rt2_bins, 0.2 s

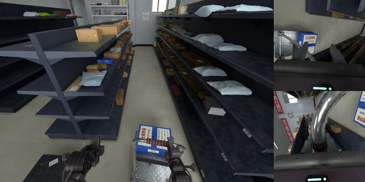R 510 -193 796, 98 0 -18, -18 3 -98, 32. L 451 191 874, 71 0 -70, 70 0 71, 60. Base. Head 0 34. Camera 137 1 1425, 82 0 -57, 0 -100 0

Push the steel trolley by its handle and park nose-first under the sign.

0 128 128 128 128 128 128 255 128 128 128 128 128 128 117 141 125 128 128 128
